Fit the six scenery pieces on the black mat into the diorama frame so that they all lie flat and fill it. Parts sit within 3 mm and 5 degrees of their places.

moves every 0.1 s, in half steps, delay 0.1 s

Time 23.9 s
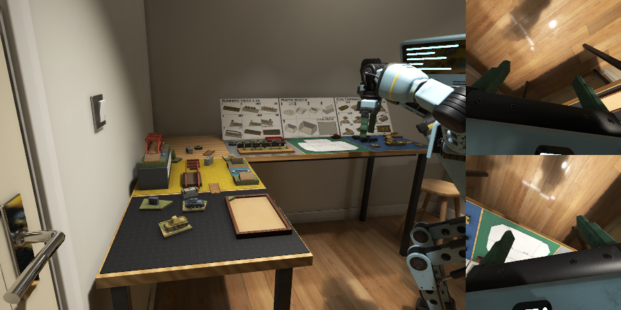C516 R662548601501600501438501421110e719528639 L623556507501600500439500421110e650525439

hold
B502500502
B506500507
B512499515
B519499523
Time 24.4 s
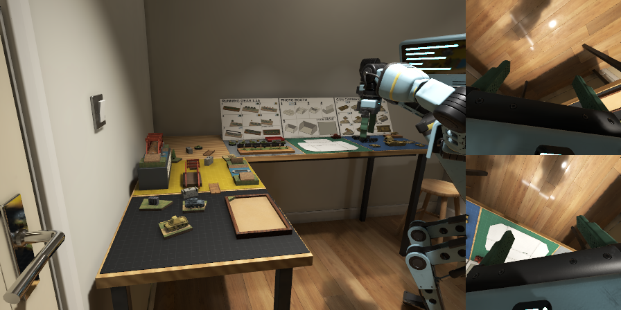C516 R659548601500600501440501420110e714528640 L622556505500600500441500419110e650525438

B526499530
B532499536
B537499543
B542499550
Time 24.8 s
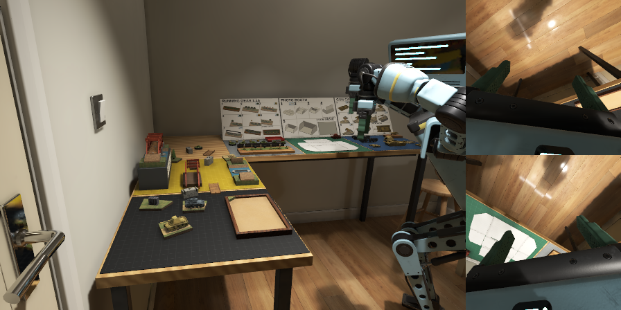C516 R641548598500600501449501414110e692528643 L615556499500600500450500413110e650525435

B547500556
B552500561
B557500566
B560500570
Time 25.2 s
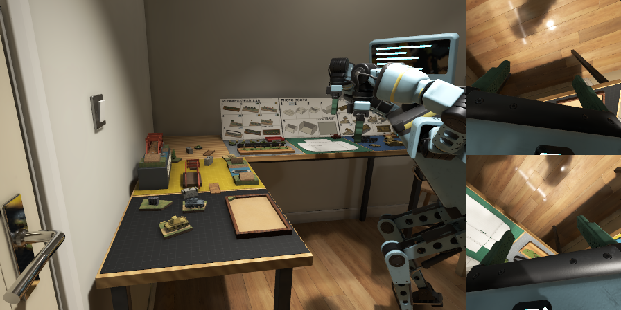C516 R613548589500600501466501406110e654528643 L605556487500600500467500406110e651525431

B563500573
B565501577
B567501580
B569501582
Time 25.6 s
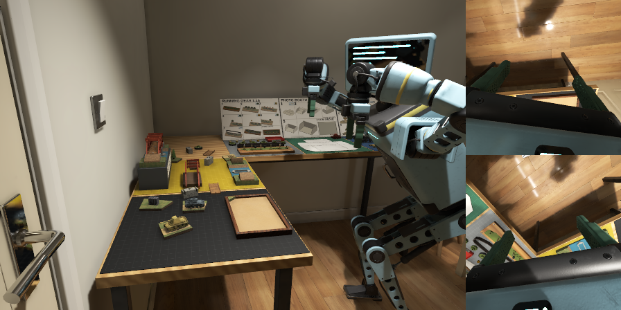C516 R575548567500600501491501400110e608528632 L594556467501600500492500400110e653525425

B571501583
B571501583
B571501583
B571501583
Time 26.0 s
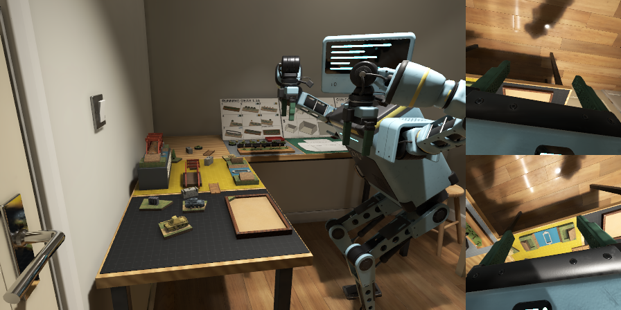C516 R549548542500600501513501401110e561528609 L589556448501600500515500401110e657525420

B569501581
B567501579
B565501577
B562500573
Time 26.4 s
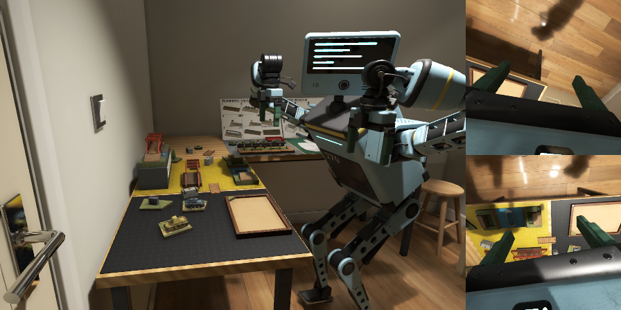C516 R527548508500600501537501407110e523528576 L589556427501600500538500407110e662525416

B558500568
B555500564
B551500560
B545499554
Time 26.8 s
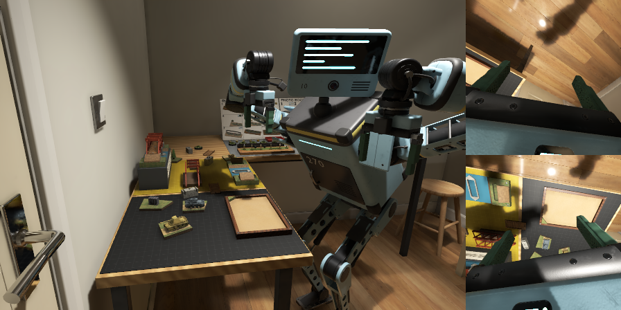C516 R516548477500600501554501416110e498528543 L593556410501600500555500417110e666525413

B540499548
B535499541
B529499534
B523499527
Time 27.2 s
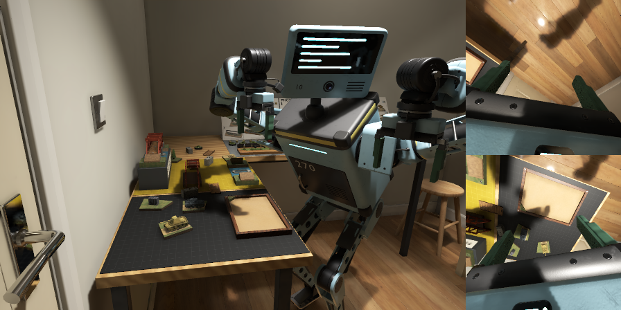C516 R512548455500600501566501424110e486528520 L597556398501600501566500425110e669525412

B517499520
B511500513
hold
hold
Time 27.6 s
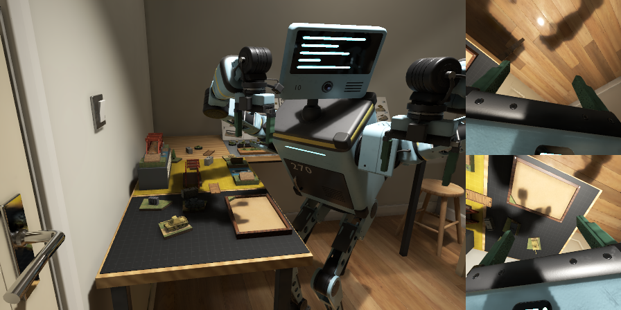C516 R511548449500600501568501427110e483528511 L599556396501600501569500427110e670525412

hold
hold
hold
hold
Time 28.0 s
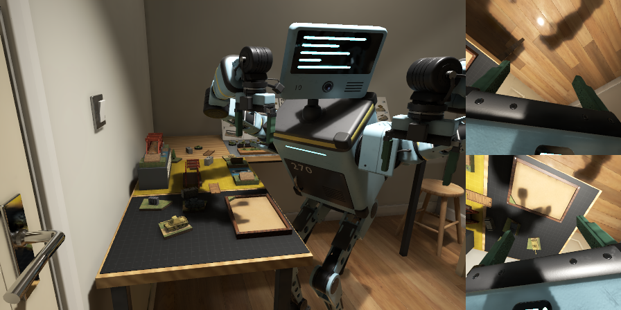C516 R512548450500600501568501427110e483528512 L599556396501600500569500427110e670525412

hold
hold
R487514504500504500460e489498514
R470532509500510500460e476498530
R450552517500518500460e465496546
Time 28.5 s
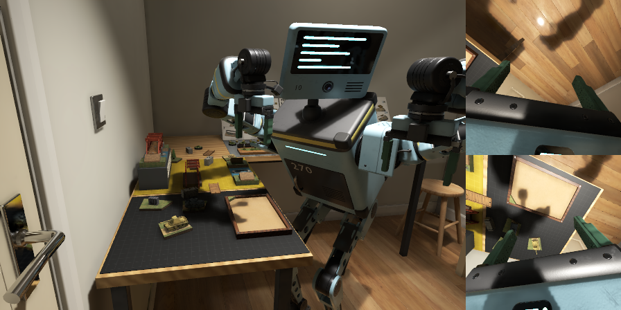C516 R508553451499600501564501423080e481527515 L599556396500600500569500427110e670525412

R435568520500524500464e453516552
R425576522500528500500e450532549
R422582524500528498500
R422582524498528500500
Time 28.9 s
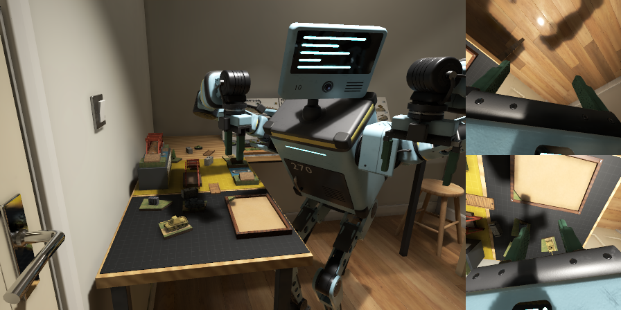C516 R491570456500600501547500412051e470533526 L599556396500600500569500427110e670525412

R422582524498528500500
R422580524500528500500
R420582523500528500500
R427578521500526500500e476538538
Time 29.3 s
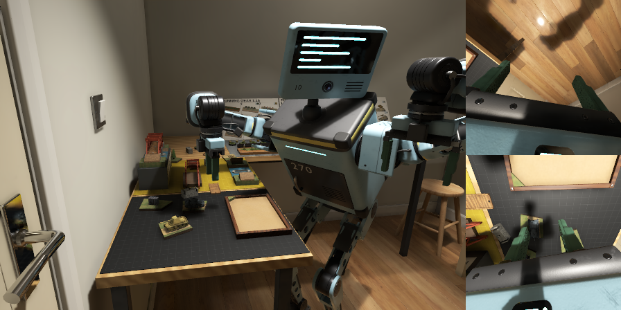C516 R477586461500600500530500405051e462544535 L599556396500600500569500427110e670525412

R433574520500524500500e481532533
R453558513500518500500
R474542509500510500500
R489522504500504502500
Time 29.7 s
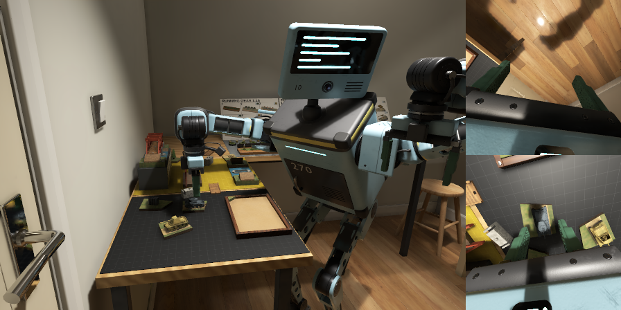C516 R466599465500600500516500401051e459550541 L599556396500600500569500427110e670525412

hold
hold
R500516500500502500500
R498534502
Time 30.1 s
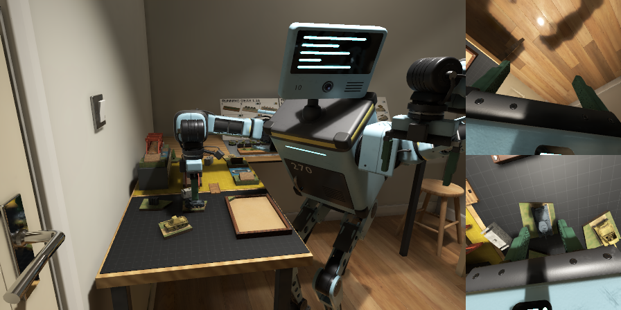C516 R466601465500600500516500401051e459551541 L599556396500600500569500427110e670525412

R497542504
R498536502
R500522500
hold
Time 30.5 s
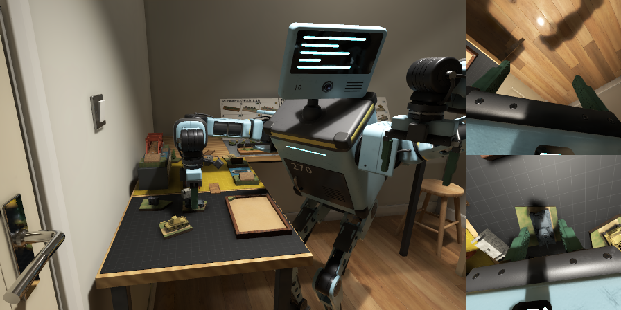C516 R465608465500600500515500401051e458555542 L599556396501600500569500427110e670525412

hold
R500500500500500500468
hold
hold
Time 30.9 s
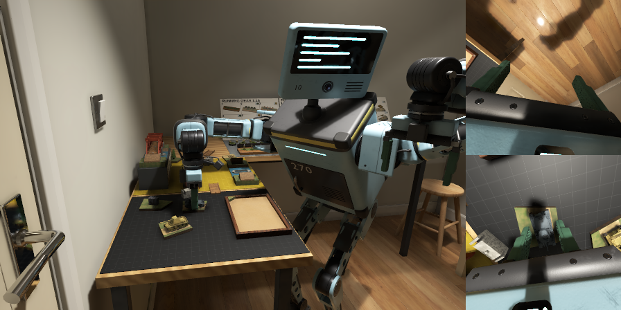C516 R465608465500600500515500401029e458555542 L599556396501600500569500427110e670525412

hold
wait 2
R502476500
R507450497500496500500e504472499
R529432487500480500500e509460483
